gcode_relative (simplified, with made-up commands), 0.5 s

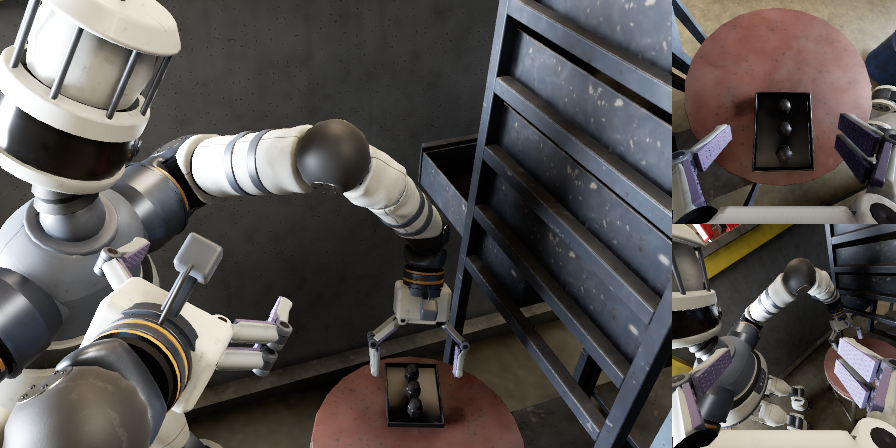R 323 -69 1134, -35 85 -41, 90 17 -41, 120. L 429 245 714, 17 -47 -87, -90 -43 6, 120. Camera 599 -360 1499, -36 70 -61, 89 45 -1

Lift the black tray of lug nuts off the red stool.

T2 G91 G1 X1.5 Y-7.1 Z-30.9
